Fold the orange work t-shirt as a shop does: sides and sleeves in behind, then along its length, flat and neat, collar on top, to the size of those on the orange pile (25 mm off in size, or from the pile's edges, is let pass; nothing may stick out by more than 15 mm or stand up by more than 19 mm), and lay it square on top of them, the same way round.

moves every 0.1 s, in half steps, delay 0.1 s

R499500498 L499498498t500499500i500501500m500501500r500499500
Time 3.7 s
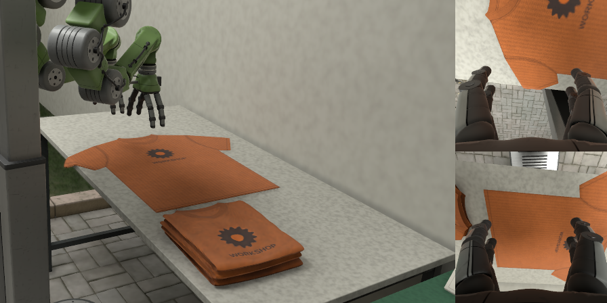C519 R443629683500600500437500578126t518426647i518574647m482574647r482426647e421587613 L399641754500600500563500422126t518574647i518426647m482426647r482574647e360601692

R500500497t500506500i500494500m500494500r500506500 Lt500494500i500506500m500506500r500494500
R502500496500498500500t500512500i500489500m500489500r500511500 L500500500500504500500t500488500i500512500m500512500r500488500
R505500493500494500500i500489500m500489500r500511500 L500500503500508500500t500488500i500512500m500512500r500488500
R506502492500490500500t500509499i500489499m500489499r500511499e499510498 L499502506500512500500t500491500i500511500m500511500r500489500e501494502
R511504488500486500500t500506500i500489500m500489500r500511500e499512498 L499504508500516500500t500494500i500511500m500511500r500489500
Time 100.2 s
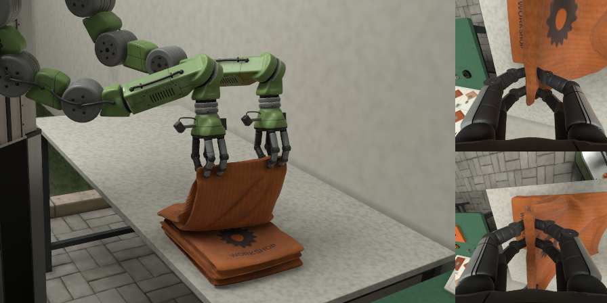C519 R500628570513597478451526583003t518489645i518509644m482509644r482489645e417589580 L542628595513597478451525583004t519510645i518490646m482490645r482509645e462574641

hold
hold
hold
hold
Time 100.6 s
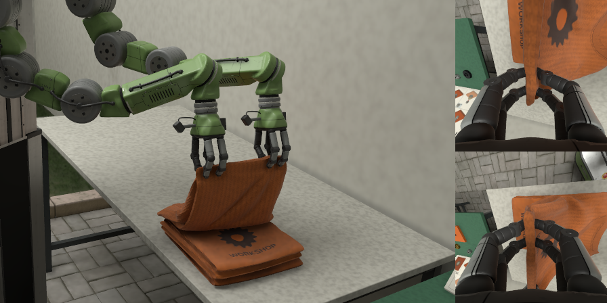C519 R499627572513596477451526583003t518489645i518509644m482509644r482489645e416589580 L541627597514597478451526583004t519510645i518490646m482490645r482509645e462574641

R500502498 L500502498 B501499499
R498500500 L496500503 B503499499
R493498505 L491498508 B505498499
R490498510 L490496512 B506498498
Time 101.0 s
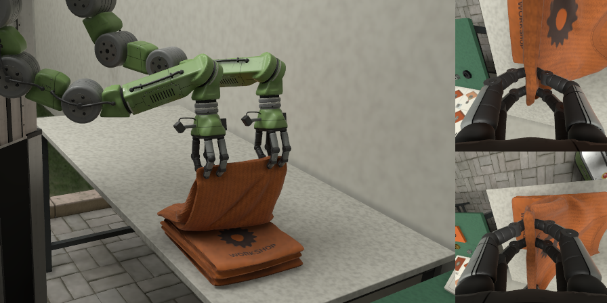C519 R500628571513597478451526583003t518489645i518509644m482509644r482489645e417589579 L542628596513597478451526583004t519510645i518490646m482490645r482509645e462575641

R489498516500498500500 L487498517500498500500 B506497497
R487498519 L485498519 B507497497
R485498519 L484498521 B509496497
R483498519500498500500 L484498523 B510496497
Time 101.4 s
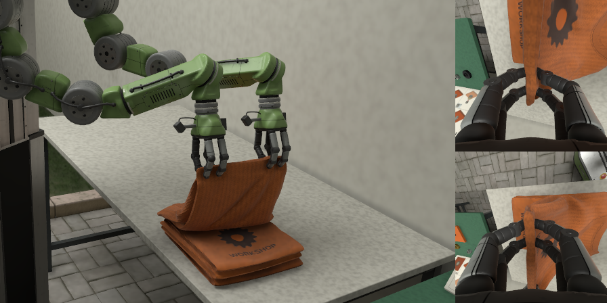C519 R499628571513597477451526583003t518489645i518509644m482509644r482489645e417590578 L541628596513597478451526583004t519510645i518490646m482490645r482509645e462577640

R484498521 L484500525500498500500 B511495496
R482500526 L481500528 B512495496
R483498528500498500500 L479498528500498500500 B513494495
R481498528 L477498531 B514494495
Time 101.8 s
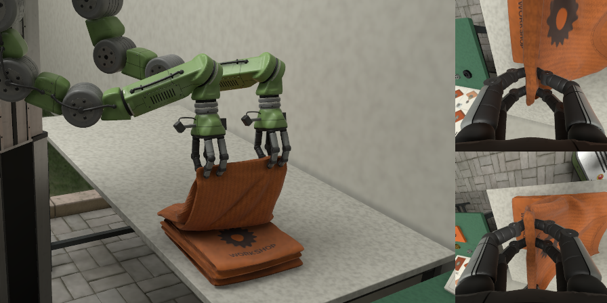C519 R499628571513597477451526583003t518489645i518509644m482509644r482489645e418591576 L541628596514596477451526583004t519510645i518490646m482490645r482509645e462581639

R478498531500498500500 L476498533500498500500 B515494495
R478498531502498500500 L477498535 B515494495
R478500533 L477498535502498502500 B515493494
R478498533500498500500 L477498536502498502500 B515493494
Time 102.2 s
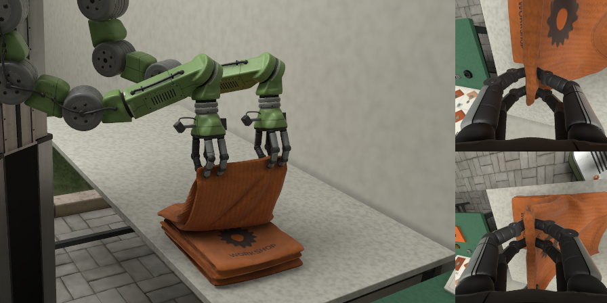C519 R499628571513597478451526583003t518489645i518509644m482509644r482489645e419592572 L541628596513597478451526583004t519510645i518490646m482490645r482509645e462584636

R476498532500496500500 L475498536500498500500 B516493495
R476498532 L475498536500498500500 B516493495
R477500534 L475498536500498500500 B516493494
R479498533500498500500 L477498536500496500500 B516493494
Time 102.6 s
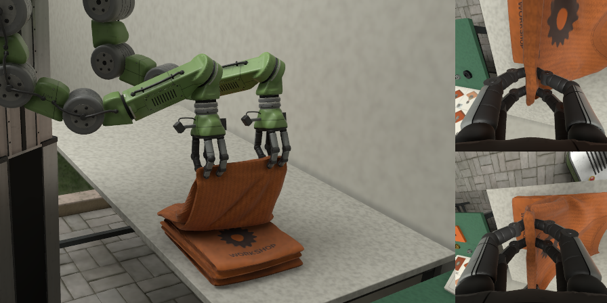C519 R499628571513597478451526583003t518489645i518509644m482509644r482489645e420593568 L541628596514596478451526583004t519510645i518490646m482490645r482509645e462586634

R479498532 L476500536 B516493495
R478498530500498500500 L477500534 B515493495
R480498529 L477498532500498502500 B514494495
R480500528500498500500 L478496530 B513494495
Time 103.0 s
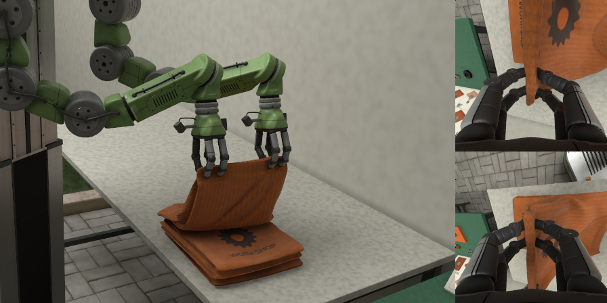C519 R500628570513597477451526583003t518489645i518509644m482509644r482489645e421593565 L542628595513597477451526583004t519510645i518490646m482490645r482509645e462588631

R480498528 L479498530500498500500 B513495495
R482498525500498500500 L481500530 B512495495
R483498523 L484498525 B511495496
R485500521500498500500 L485498522500498500500 B510495497
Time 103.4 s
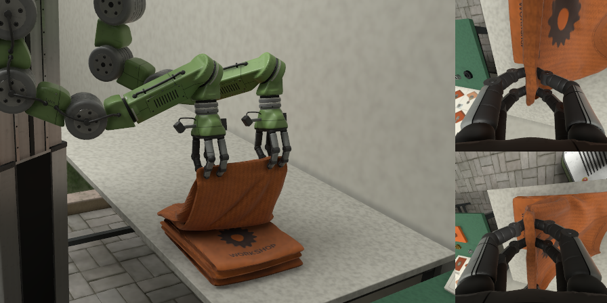C519 R499628570513596477451526583003t518489645i518509644m482509644r482489645e422594562 L542628595513596477452526583004t519510645i518490646m482490645r482509645e462589629

R486498518 L484498519 B509496497
R488498516502498499500 L486498516 B508497497
R489498513 L490498515 B506498498
R490498511 L491498513 B505498498
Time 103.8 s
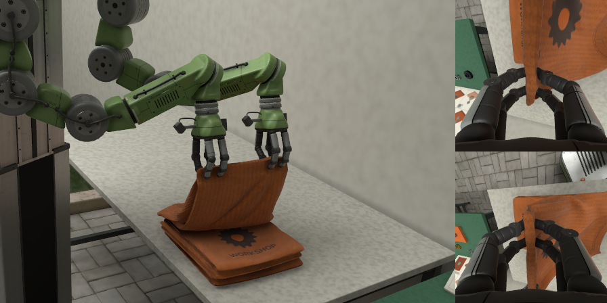C519 R500628570514597478451526583003t518489645i518509644m482509644r482489645e423594560 L542628595513596477451526583004t519510645i518490646m482490645r482509645e462590627

R492498508 L492498508 B504498499
L493498504502498499500
hold
L496498499500500500500
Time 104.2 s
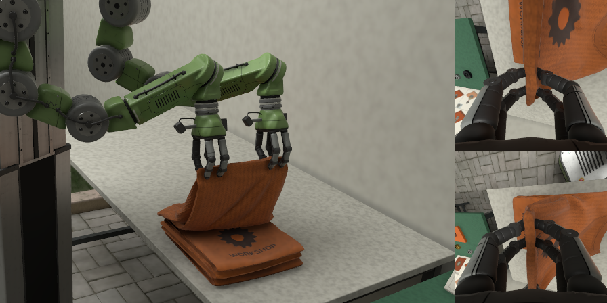C519 R500628570513597478451526583003t518489645i518509644m482509644r482489645e423594559 L542628595514597478451526583004t519510645i518490646m482490645r482509645e462590627

R496498501
hold
hold
L498498499
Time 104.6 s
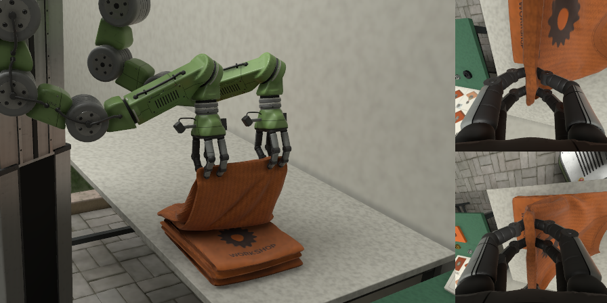C519 R499628570513597478451526583003t518489645i518509644m482509644r482489645e423594559 L542628595513597478451526583004t519510645i518490646m482490645r482509645e462590627

hold
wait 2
R498500499 L498500499
R497504497 L499504498
R498510494501500502500 L500510494
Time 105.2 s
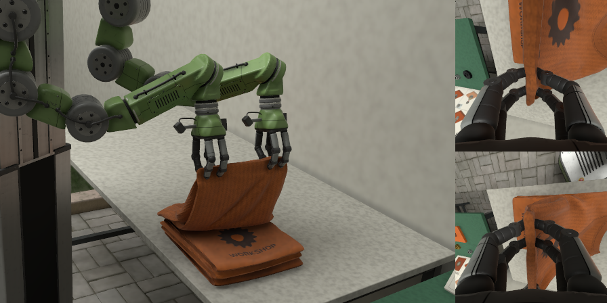C519 R500628570513597478451526583003t518489645i518509644m482509644r482489645e423594559 L542628595513597478451526583004t519510645i518490646m482490645r482509645e462590627

R500516494502500501500 L500514492502500501500
R504522491504500501500 L501520489505500503500
R505528486504500501500 L505526488
R506532484505500503500 L506532484504500501500
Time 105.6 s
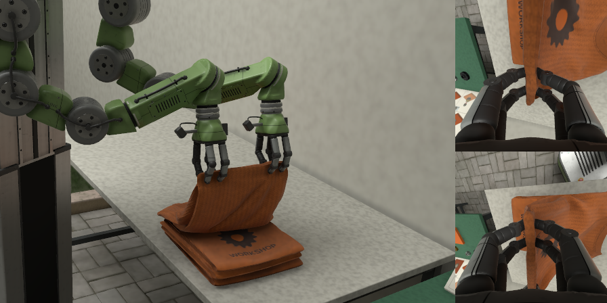C519 R500632569512597480451524584003t518489645i518509644m482509644r482489645e423596558 L543632593512597480451524584004t519510645i518490646m482490645r482509645e463591625

R505536482505500503500 L505538482507500502500
R507542479507500502500 L507542479507500502500
R508542477507500502500 L509542479507500502500
R510542476507498504500 L510542476507500504500
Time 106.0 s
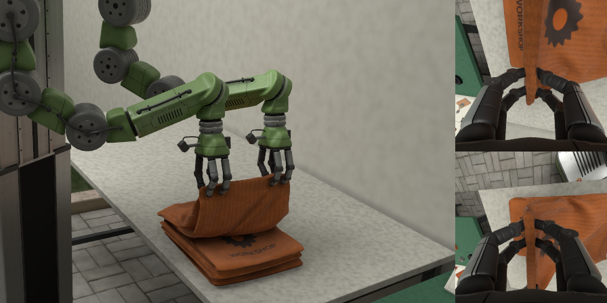C519 R502641565510598484451519585003t518489645i518509644m482509644r482489645e424600556 L545641590510598484450519585004t519510645i518490645m482490645r482509645e466593623

R510542475507500504500 L510542475507500504500
R512544474509500504500 L512540474507500504500
R511542472509500504500 L512540474507500504500
R511540472509500504500 L512540474509500504500
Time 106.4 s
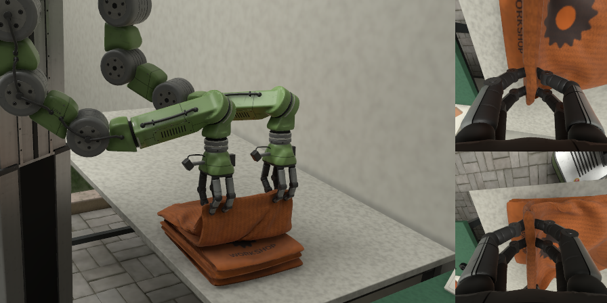C519 R505650560506599489450512586003t518489645i518509644m482509644r482489645e427601553 L547650585506599489450512586004t519510645i518490645m482490645r482510645e472592618

R511540472509500504500m500470482 L511540472509500504500
R511540472510500506500i500469481 L513538472509500504500
R513538472510500506500 L512538470509500504500
R515536471509500504500 L515536471507500504500
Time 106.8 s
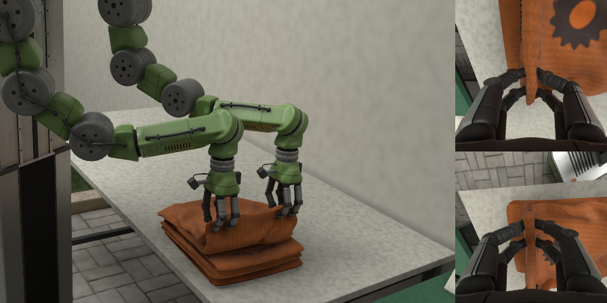C519 R508659554502600496449504586003t518490645i518509645m482509644r482489645e431602549 L551659579502600496450504586004t519510645i518490645m482490645r482510645e480590612

R513534472509500504500 L513532472507500504500m500532480
R512528474507500502500 L512526474507500502500
R510522476505500503500 L509522479507500502500
R508516483505500503500 L507516481505500503500
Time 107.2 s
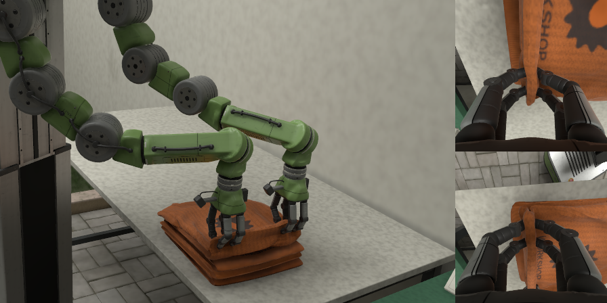C519 R511665549499600501449498586003t518490645i518509645m482510644r482489645e434601547 L553665574499600501449499586004t519510645i518490645m482490645r482510645e486587607

R505512486504500501500 L505512486
R501508489 L502506491502500499500
R500504494502500499500 L499504496
hold
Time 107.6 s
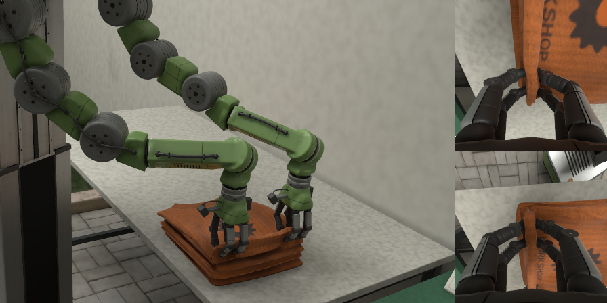C519 R513669546498600504450495586003t518490645i518509645m482510645r482490645e437599545 L555669571498600504450495586004t519510645i518490645m482490645r482510645e491582603

hold
hold
hold
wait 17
R499500498 L498500499
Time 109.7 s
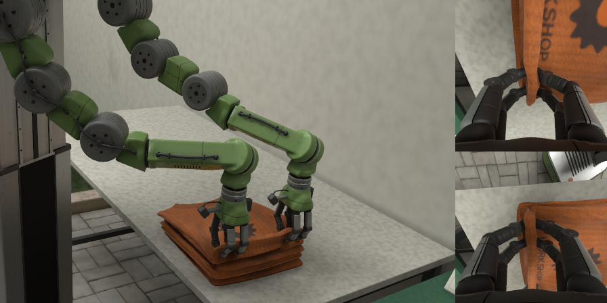C519 R513669546498600505450495586003t518490645i518509645m482510645r482490645e437599545 L555669571498600504449495586004t519510645i518490645m482490645r482510645e491582603

R499502498t500512494i500479489m500480489r500521489 Lt500488493i500521488m500521488r500478488
R499502496t500485502i500510501m500510501r500491501 L497500497t500515502i500491501m500491501r500509501
Rt500464503i500538503m500538503r500463503 Lt500535502i500463502m500463502r500537502
Rt500464503i500546502m500544502r500456502 L498500499t500542501i500455501m500456501r500544501
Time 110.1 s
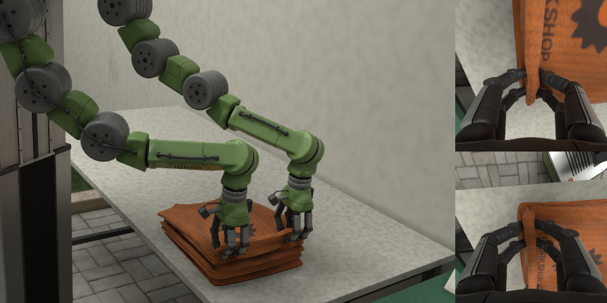C519 R513669546498600504450495586024t518477647i518517646m482518646r482482646e437599545 L556669570498600504449495586024t519523647i518483646m482482646r482518646e492582602

R499498498t500467499i500541500m500539500r500461500 L498500499t500533499i500461500m500460499r500545498
R499498498498500499500t500485498i500523497m500518498r500482498 L498496499t500515499i500481499m500481499r500533495
R499498498t500494499i500508499m500505499r500495499 L499496496498500499500t500504500i500494500m500495500r500522495
R499496496495500497500i500500499 L499496496495500497500
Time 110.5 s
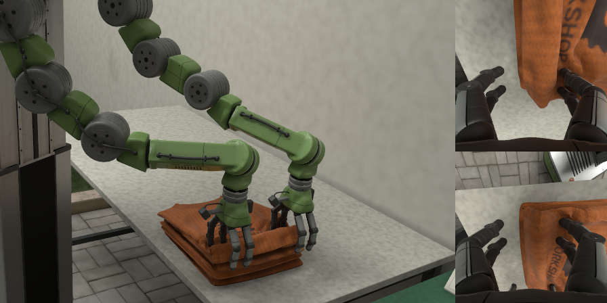C519 R514669545498600504450496586093t518446647i518555646m482554646r482446647e437599545 L556669570498600504450495586092t519554646i518447647m482445646r482561645e492581602

R500496494i500497500r500501500 L501496496495500497500t500499500i500501500m500502500r500505498
R502498493495500497500 L500496494495500497500r500499500
R504498491 L502496491495500497500t500498500r500495502
R503498489495500497500 L502498491495500497500t500492500i500508500m500509500r500482504
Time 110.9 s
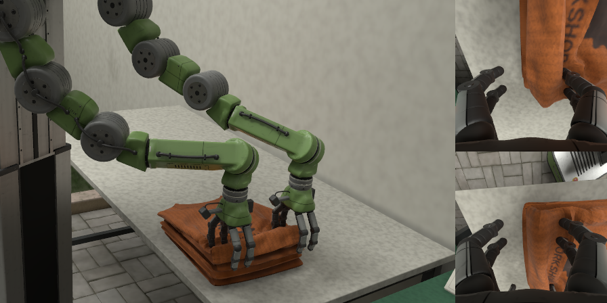C519 R515669544500600500450499586091t518447647i518553646m482553646r482447647e437599545 L557669568500600500449500586090t519553646i518447647m482447647r482567643e492582602

R505498486 L505496488t500485500i500519500m500519500r500472504
R506498484495500497500 L506496484497500497500t500479499i500530498m500529498r500463502
R507496481495500497500 L507494481495500497500t500485499i500521498m500520498r500475500
R509496481495500495500 L505498482493500496500i500509498m500509498r500488499
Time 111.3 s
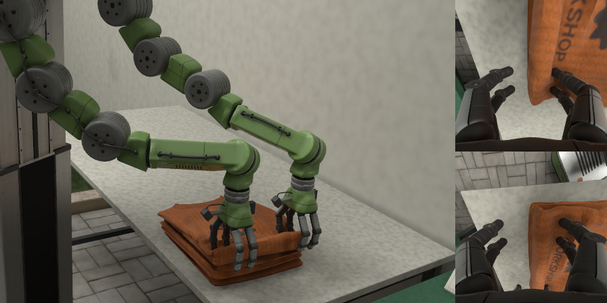C519 R516669540501600497450503586090t518447647i518553646m482553646r482447647e438599544 L559669565501600498449503586046t519534646i518472646m482471646r482534647e493580601

R509496481493500496500 L507494481492500494500t500493499i500505499m500505499r500493498
R509496481493500496500 L507494481495500495500t500491500m500504500r500495499
R509494481495500495500 L507492481495500497500t500494500i500501501m500502501r500497500
R507492481495500497500 L507488481495500497500t500496500i500500501
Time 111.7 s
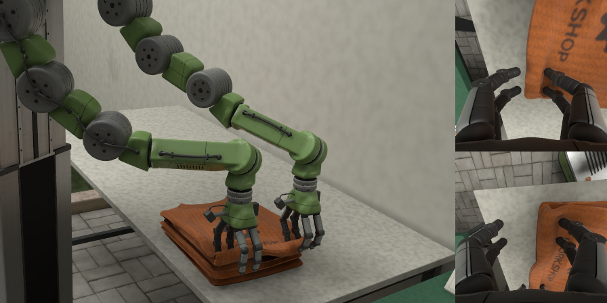C519 R519668536504600493450508586091t518447647i518553646m482553647r482447647e439598544 L561668561504600493450508586034t519525646i518476645m482476645r482528646e495578600

R506486484i500500501 L506484484495500497500i500500501m500500501
R505476486498500499500 L503476489t500499500
R502468491 L500468494i500500501m500500501
R499456498 L496456499t500505501i500495501m500495501r500501501
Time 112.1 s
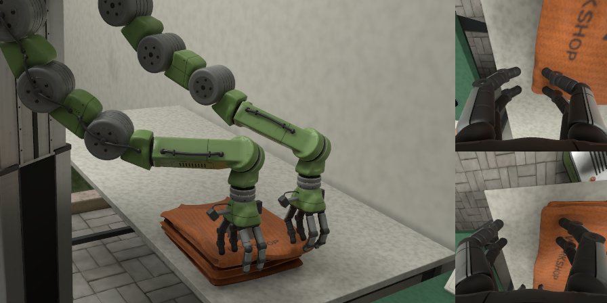C519 R521665533505599491450510586091t518447647i518554647m482553647r482447647e440597543 L563665558505599491450510586033t519524645i518475646m482476646r482528646e495577599

R495448505 L491446506t500511501i500490500m500489500r500507500
R488442516 L484442517502500501500t500516501i500485500m500485500r500512500
R482440526502500501500 L481438528t500518500i500482500m500482500r500516500
R475440536505500503500e503494503 L475438538503500503500t500518500i500481500m500481500r500518500e477512523
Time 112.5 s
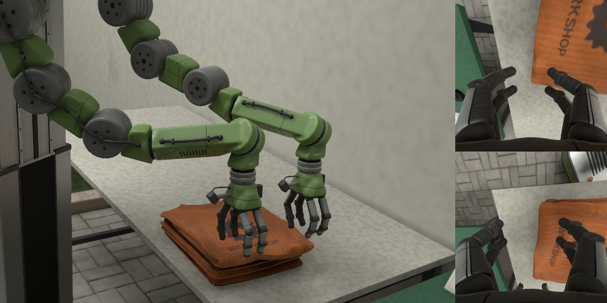C519 R519653536505600492450510586091t518447647i518553647m482553647r482447647e438596544 L561652561505600492450510586062t519539647i518462647m482462647r482538646e490579602

R471442545505500505500 L469442548505500503500t500514500i500485500m500485500r500515500
R467448555505500503500 L465448555505500503500t500508500
R462454560505498503500 L462456560505500505500
R459464563 L461464562505500505500
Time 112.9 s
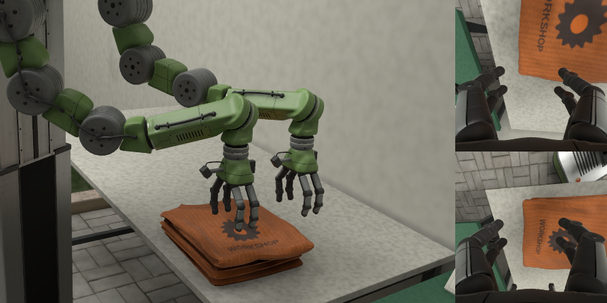C519 R513642547504600495449506586091t518447647i518553647m482553647r482447647e434596548 L555642572504600495449507586089t519553647i518448647m482448647r482552647e483582609

R461470562504500505500 L460470565505500505500
R461480562505500505500 L461480562505500505500
R466484557505500505500 L466486557505500503500
R469492548505500503500 L470492550505500503500
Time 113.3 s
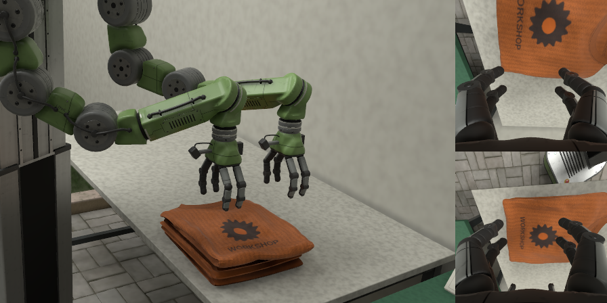C519 R505637560502600498449503586091t518447647i518553647m482553647r482447647e430596552 L547637585502600498449503586090t519553647i518447647m482447647r482553646e475584616

R475494538505500503500 L473494538505500505500
R482496526 L482496526
R487498514 L488498516
R493500506
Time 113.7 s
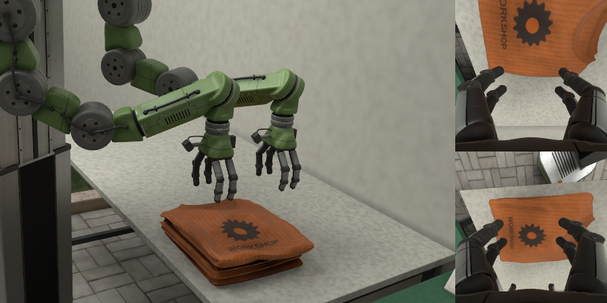C519 R501636566500600500449500586091t518447647i518553647m482553647r482447647e428596553 L544636591500600500449500586090t519553647i518447647m482447647r482553646e472585619

hold
hold
hold
B496501500
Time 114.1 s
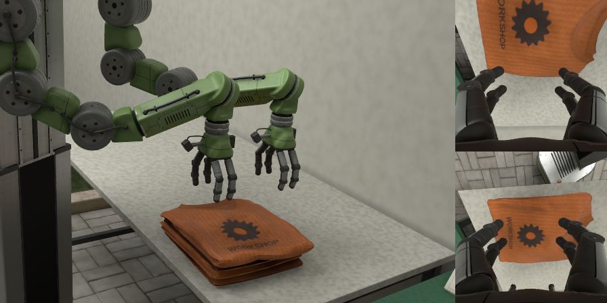C519 R501636566500600500449500586091t518447647i518553647m482553647r482447647e428596553 L543636591500600500449500586090t519553647i518447647m482447647r482553646e472585619

B485503500
B469506500
L489494507 B455508501
B446509501
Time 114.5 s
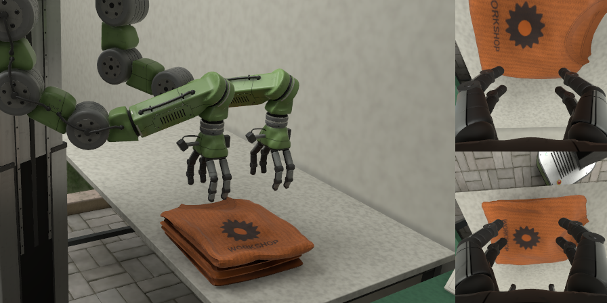C519 R494637572500600501449499586091t518447647i518553647m482553647r482447647e419596560 L536637597499600500449499586090t519553647i518447647m482447647r482553646e462585626

R486492508 B445510501
B451509501
B462507501
B478504500
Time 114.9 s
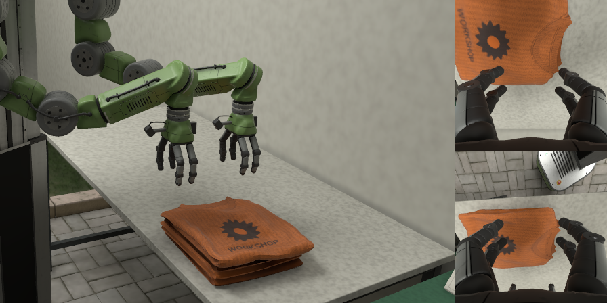C519 R473635588501600499449501586091t518447647i518553647m482553647r482447647e403596573 L516635613501600499449501586090t519553647i518447647m482447647r482553646e446585639

hold
hold
hold
hold
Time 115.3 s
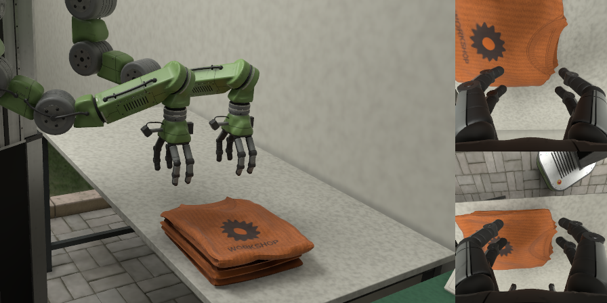C519 R475637586500600500449500586091t518447647i518553647m482553647r482447647e402596574 L517637612499600500449500586090t519553647i518447647m482447647r482553646e445585639

hold
hold
hold
hold
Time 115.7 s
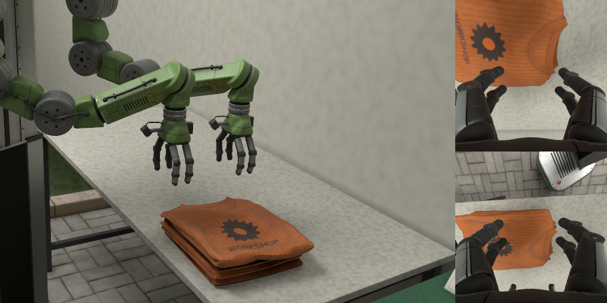C519 R473636588501600500449500586091t518447647i518553647m482553647r482447647e401596574 L515636613500600500449500586090t519553647i518447647m482447647r482553646e444585640

hold
hold
hold
B506501500
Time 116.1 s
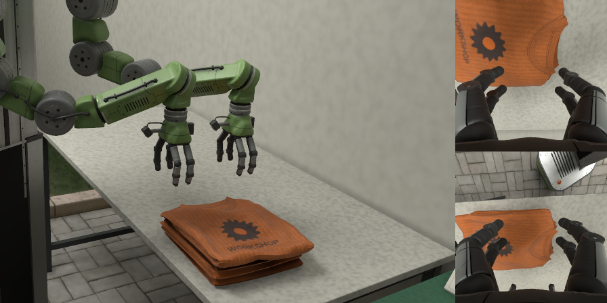C519 R475636587500600500449500586091t518447647i518553647m482553647r482447647e401596574 L517636612500600500449500586090t519553647i518447647m482447647r482553646e445585640

B517503500
B530504500
B539505500
B542506499
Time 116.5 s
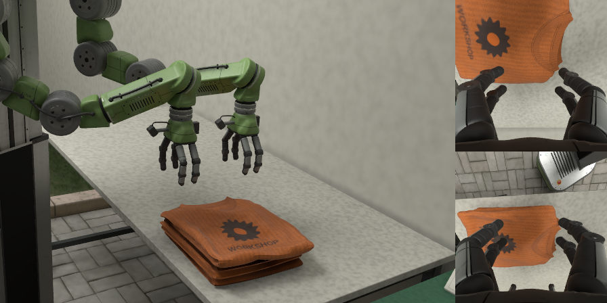C519 R483635585501600500449501586091t518447647i518553647m482553647r482447647e412596571 L525635610501600500449501586090t519553647i518447647m482447647r482553646e455585636

B539506499
B530504499
B516502500
hold
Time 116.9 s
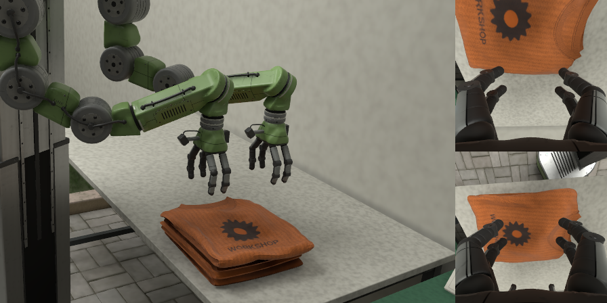C519 R499637579499600500449499586091t518447647i518553647m482553647r482447647e423596566 L541638604499600500449499586090t519553647i518447647m482447647r482553646e467585632

hold
hold
hold
hold
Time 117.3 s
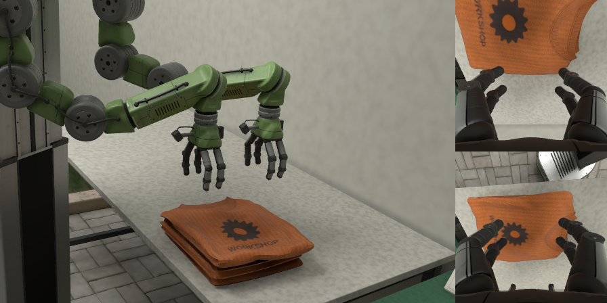C519 R494635581501600500449501586091t518447647i518553647m482553647r482447647e423596567 L536635605500600500449501586090t519553647i518447647m482447647r482553646e466585632

hold
hold
hold
L488492503
